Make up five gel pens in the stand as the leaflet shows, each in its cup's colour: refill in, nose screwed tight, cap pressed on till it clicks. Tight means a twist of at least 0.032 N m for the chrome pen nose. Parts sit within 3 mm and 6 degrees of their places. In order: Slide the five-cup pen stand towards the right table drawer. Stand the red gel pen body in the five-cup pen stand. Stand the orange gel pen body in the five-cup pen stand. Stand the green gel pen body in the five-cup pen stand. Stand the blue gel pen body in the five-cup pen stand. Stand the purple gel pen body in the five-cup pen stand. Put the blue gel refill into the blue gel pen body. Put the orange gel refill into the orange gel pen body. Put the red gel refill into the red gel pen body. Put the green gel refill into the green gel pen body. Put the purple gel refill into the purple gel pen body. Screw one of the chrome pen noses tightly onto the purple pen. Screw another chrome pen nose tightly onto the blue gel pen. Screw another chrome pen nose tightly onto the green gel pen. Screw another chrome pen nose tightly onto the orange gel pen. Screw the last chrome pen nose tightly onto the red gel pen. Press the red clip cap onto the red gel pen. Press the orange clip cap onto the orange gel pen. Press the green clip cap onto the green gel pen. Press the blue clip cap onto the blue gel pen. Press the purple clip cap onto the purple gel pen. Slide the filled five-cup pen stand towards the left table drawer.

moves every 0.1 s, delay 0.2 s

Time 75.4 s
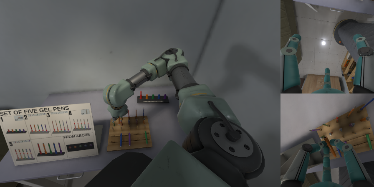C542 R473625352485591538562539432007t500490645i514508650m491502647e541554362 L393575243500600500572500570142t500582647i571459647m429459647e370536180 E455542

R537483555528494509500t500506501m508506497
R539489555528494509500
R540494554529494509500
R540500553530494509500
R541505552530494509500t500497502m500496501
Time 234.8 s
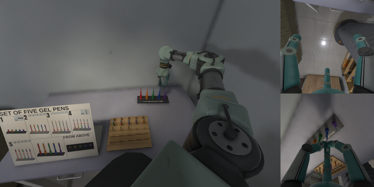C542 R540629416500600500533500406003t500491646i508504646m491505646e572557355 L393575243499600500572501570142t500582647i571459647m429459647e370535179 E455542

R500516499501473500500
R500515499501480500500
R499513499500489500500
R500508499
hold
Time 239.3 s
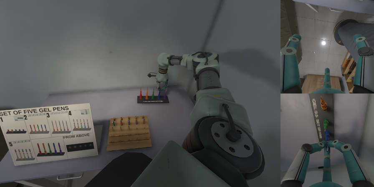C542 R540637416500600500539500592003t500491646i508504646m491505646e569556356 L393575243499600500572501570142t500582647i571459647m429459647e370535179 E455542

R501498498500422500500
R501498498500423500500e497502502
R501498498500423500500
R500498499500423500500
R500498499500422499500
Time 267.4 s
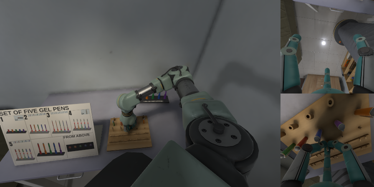C542 R484657344500600500561500421003t500491646i508505646m491505647e548573360 L393575243500600500572500570142t500582647i571459647m429459647e370535179 E455542

hold
R501493499
R501484499
R502471501
R504458505500501500500
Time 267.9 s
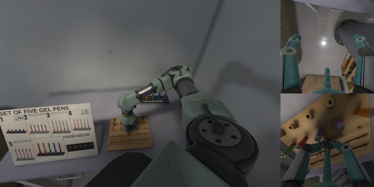C542 R484656344500600500561500421003t500491646i508505646m491505647e548572360 L393575243500600500572501570142t500582647i571459647m429459647e370535179 E455542

R511455516500503500500
R522459533500505500500
R531466548500507500500
R536471557500508500500
R538473560500508500500
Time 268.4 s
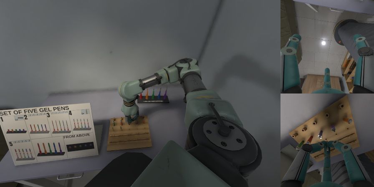C542 R490640354500600500558500418003t500491646i508505646m491505647e558563360 L393575243500600500572500570142t500582647i571459647m429459647e371535180 E455542

R538475561500508500500
R538476562500508500500
R538476562500508500500
R538477562500508499500
R538477562501507499500e504491499
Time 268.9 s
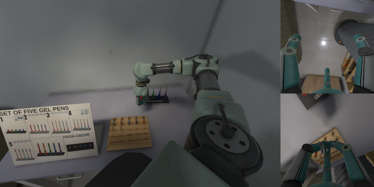C542 R505630380500600499548500412003t500491646i508505646m491505647e571558356 L393575243500600500572501570142t500582647i571459647m429459647e370535179 E455542

R538478562501507500500
R538478562501507500500
R536481558501506500500
R532485553501505500500
R525495540501504500500
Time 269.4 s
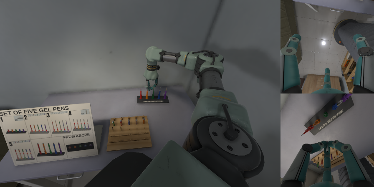C542 R521621406500600499538499408003t500491646i508505646m491505647e570555356 L393575243499600500572501570142t500582647i571459647m429459647e370535179 E455542

R515508524
R506514510
R502511502
hold
hold
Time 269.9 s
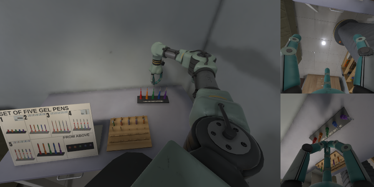C542 R528623417500600500535500406003t500491646i508505646m491505647e566557357 L393575243499600500572501570142t500582647i571459647m429459647e370535179 E455542

hold
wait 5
R499498497m518489487
hold
hold
hold
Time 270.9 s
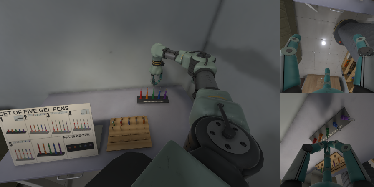C542 R527624417500600500535500406003t500491646i508505646m491505646e566557357 L393575243499600500572501570142t500582647i571459647m429459647e370535179 E455542

R500503497
R500508496
R500513496500496500500
R500515498500491500500
R501516499500481500500
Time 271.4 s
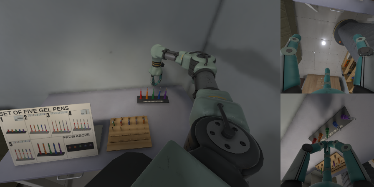C542 R527626416500600500536500407003t500491646i508504646m491505646e566558357 L393575243499600500572501570142t500582647i571459647m429459647e370535179 E455542

R501516499500473500500
R501517499500468500500
R500517499500469500500e492508502
R500515499500477500500
R500513499
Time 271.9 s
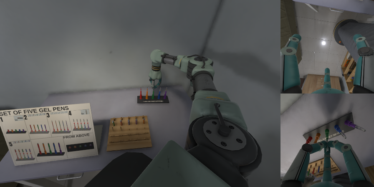C542 R527634416500600499566500425003t500491646i508504646m491505646e565562357 L393575243499600500572501570142t500582647i571459647m429459647e370535179 E455542

R500508499501495500500
hold
R500500499
hold
hold
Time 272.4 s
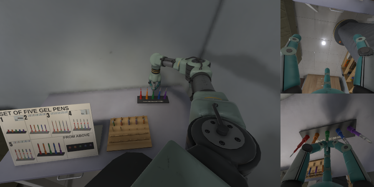C542 R527638416500600500574500433003t500491646i508504646m491505646e564564358 L393575243499600500572501570142t500582647i571459647m429459647e370535179 E455542

hold
R500500499500524500500
R500501498500549500500
R500501498500568500500
R501501498500575500500e495495503
R501501499500577500500
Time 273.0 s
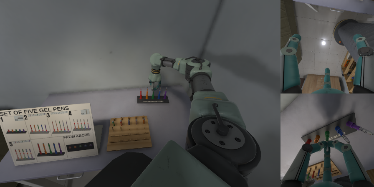C542 R527638417500600500541500409003t500491646i508504646m492505646e564563358 L393575243500600500572501570142t500582647i571459647m429459647e370535180 E455542

R501501499500577500500
R500500499500577500500
R501500499500577500500
R501501498500578500500e494496503
R501501498500578500500
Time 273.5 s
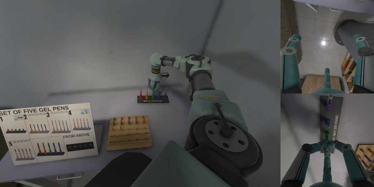C542 R527637417500600500437500422003t500491646i508504646m492505646e563560358 L393574243500600500572501570142t500582647i571459647m429459647e370535180 E455542

R500501498500578500500t499514493i484492490m517489489
R500501498500577500500
R500501499500577500500e493494502
R500501499500577500500
R501501499500577500500
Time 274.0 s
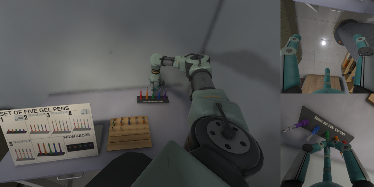C542 R527638416500600500402500522003t500491647i508504646m492505646e563559358 L393575243500600500572501570142t500582647i571459647m429459647e370535180 E455542

R501501498500578500500
R501501498500578500500
R501501498500577500500e493494503
R501501499500577500500
R501501499500577500500
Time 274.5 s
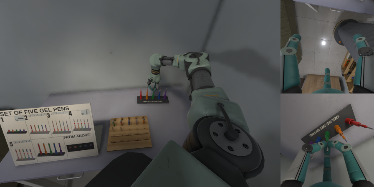C542 R527639416500600500476500597003t500491647i508504646m492505646e562557359 L393575243500600500572501570142t500582647i571459647m429459647e370535180 E455542

R501501499500578500500t499514492m517488488
R500501499500577500500e492494502 Le500500500
R500501499500576500500
R501501499500575500500
R501501498500576500500
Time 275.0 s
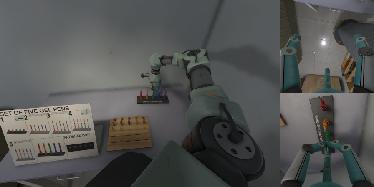C542 R527638417500600500575500566003t500491647i508504646m491505646e560553359 L393575243499600500572501570142t500582647i571459647m429459647e370535180 E455542

R501501498500574500500
R501498498500555500500
R501496498500528500500e500503501
R500496498500491500500e503508500
R500496499500459500500e503510500
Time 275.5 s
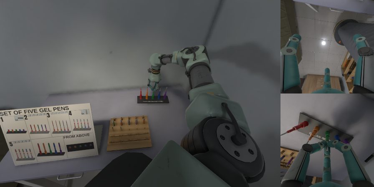C542 R527638416500600500599500484003t500491647i508504646m491505646e559551359 L393575243500600500572501570142t500582647i571459647m429459647e370535179 E455542

R500497499500438500500e501508501
R501497498500428500500
R500498498500424500500
R500498498500423500500
R500498498500423500500
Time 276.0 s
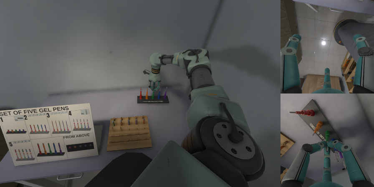C542 R527638416500600500581500559003t500491647i508504646m491505646e561555359 L393575243499600500572501570142t500582647i571459647m429459647e370535179 E455542

R500498498500423500500
R501498498500422500500e499506501
R500498499500422500500
R500498499500422500500
R500498498499423500500t499514492
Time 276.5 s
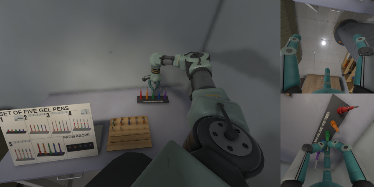C542 R527637416500600500482500598003t500491647i508505646m491505646e563557358 L393574243499600500572501570142t500582647i571459647m429459647e370534179 E455542

R501498498499423500500t499514492
R501498498500423500500t499514492e498505501
R501498499500423500500t499514492
R500498499500422500500t499514492i485492490
R500499499500422500500t499514492
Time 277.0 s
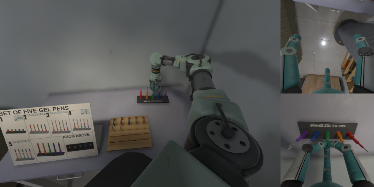C542 R528637416500600500404500527003t500491647i508505646m491505646e563560358 L393574243499600500572501570142t500582647i571459647m429459647e370534179 E455542

R500498499500422500500t499514492m517489488
R500498499500423500500t499514492e497503500
R500498498500423500500t499514492
R500498498500423500500t499514492
R500499498500422500500t499514492
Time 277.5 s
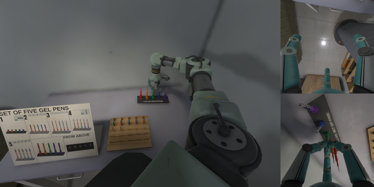C542 R528638416500600500434500425003t500491647i508505646m491505646e564562358 L393575243499600500572501570142t500582647i571459647m429459647e370535179 E455542

R500499499500422500500t499514492
R500498499500423500500t499514492
R500498499500423500500t499514492
R500498498500424500500t499514492e497504501
R500498498500442500500t499514492
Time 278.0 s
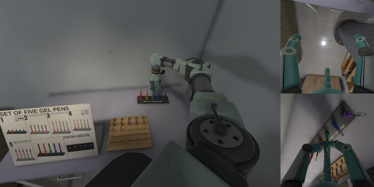C542 R528638416500600500539500408003t500491647i508505646m491505646e564565357 L393575243500600500572501570142t500582647i571459647m429459647e370535179 E455542

R500498498500467500500t499514492
Rt499514492
R500498499t499514492
Rt498514492
Rt498514492
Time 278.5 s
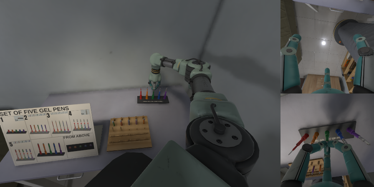C542 R528638416501600500579499439003t500491647i508505646m491505646e564566357 L393575243499600500572501570142t500582647i571459647m429459647e370535179 E455542

R500499498t498514492
R500501498t498514492
R500503498500509500500t498514492
R500502499500532500500t498514492
R500501499500555500500t498514492
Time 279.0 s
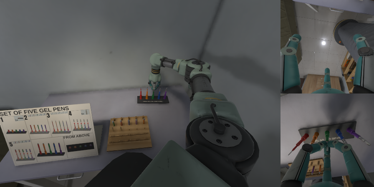C542 R527638416500600500578500437003t500491647i508505646m491505646e564566357 L393575243499600500572501570142t500582647i571459647m429459647e370535179 E455542

R501501499500570500500t498514492i485492491
R501501498500576500500t498514492e496495503
R501501498500577500500t498514492
R501501498500578500500t498514492m517489489
R501501498500578500500t498514492
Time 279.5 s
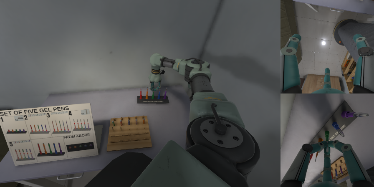C542 R527638417500600500498500400003t500491646i508505646m491505646e564564358 L393575243500600500572501570142t500582647i571459647m429459647e370535179 E455542

R501501499500578499500t498514492
R501501499500578499500t498514492
R500501499500578500500t498514492e494493502
R500501498500578500500t498514492
R500501498500578500500t498514492
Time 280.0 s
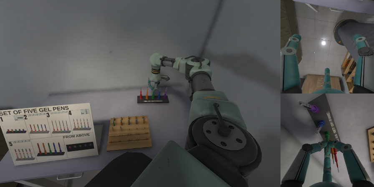C542 R528638417500600500409500458003t500491646i508505646m492505646e563562358 L393575243500600500572501570142t500582647i571459647m429459647e370534180 E455542

R501501498500578500500t498514492
R501501498500578500500t498514492
R501501498500579500500t498514492
R501501499500579500500t498514492
R500501499500578500500t498514492e493494503
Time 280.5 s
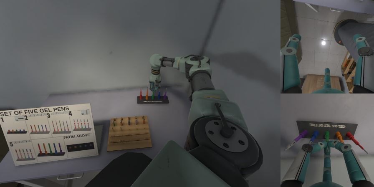C542 R527639416500600500423500564003t500491646i508505646m491505646e563561358 L393576243500600500572501570142t500582647i571459647m429459647e370535179 E455542

R500501499500578500500t498514492
R501501498500578500500t498514492
R501501498500578500500t498514492
R501501499500578500500t498514492
R501501499500578500500t498514492e492493503
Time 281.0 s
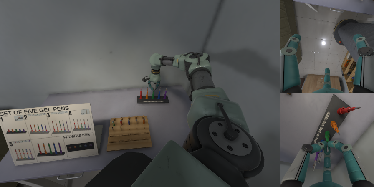C542 R527638416500600500524500597003t500491646i508505646m491505646e562557359 L393575243500600500572501570142t500582647i571459647m429459647e370535180 E455542

R501501499500579500500t498514492
R501501499500579500500t498514492
R501501499500578500500t498514492
R501500498500569500500t498514492
R501498498500546500500t498514492
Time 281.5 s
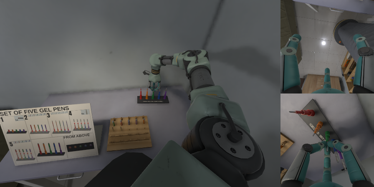C542 R527639417500600500598500520003t500491646i508505646m492505646e560555359 L393575243500600500572501570142t500582647i571459647m429459647e370535180 E455542

R500496498500514500500t498514492
R500496498500476500500t498514492m517489488
R500497498500447500500t498514492e499504501
R501498498500431500500t498514492
R500497498500425500500t498514492
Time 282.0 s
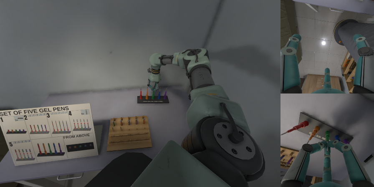C542 R527638416500600500600500509003t500491646i508505646m491505646e561554359 L393575243499600500572501570142t500582647i571459647m429459647e370535179 E455542

R500497499500423500500t498514492
R500498498500422500500t498514492
R501498499500422500500t498514492e498505501
R501498498499423500500t498514492
R501498498499423500500t498514492
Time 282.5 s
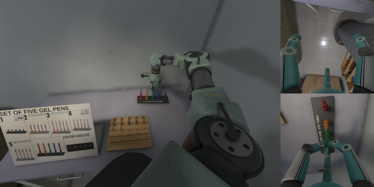C542 R527638416500600500537500593003t500491646i508505646m491505646e562557358 L393575243499600500572501570142t500582647i571459647m429459647e370535179 E455542

R500498498500423500500t498514492
R500498499500423501500t498514492
R500498498500422500500t498514492
R500498499500422500500t498514492e497504500
R500498498500422500500t498514492
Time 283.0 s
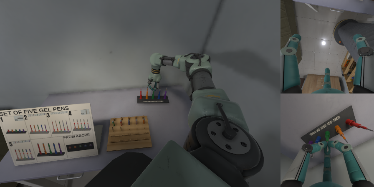C542 R527638416500600500433500574003t500491646i508505646m491505646e563560358 L393575243499600500572501570142t500582647i571459647m429459647e370535179 E455542

R500498499500423500500t498514492
R500499498500423500500t498514492
R501499499500423500500t498514492
R501498499500422500500t498514492
R500498499500422500500t498514492e497504501
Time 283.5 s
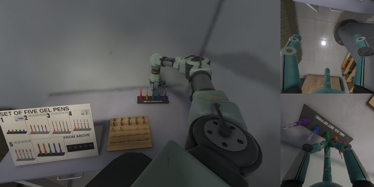C542 R527639416500600500404500471003t500491646i508505646m491505646e564562358 L393575243500600500572501570142t500582647i571459647m429459647e370535179 E455542

R500498498500422500500t498514492
R500498499500423500500t498514492
R500498499500423500500t498514492
R500498499500423500500t498514492
R500498498500422500500t498514492
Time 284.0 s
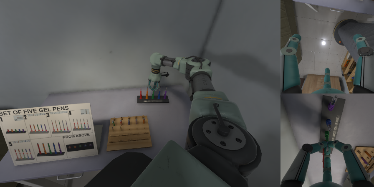C542 R528637416500600500484500401003t500491646i508505646m491505646e564563357 L393574243499600500572501570142t500582647i571459647m429459647e370534179 E455542

R500498498500422500500t498514492e497503501
R500498498500432500500t498514492
R500498499500455500500t498514492
Rt498514492
Rt498514492
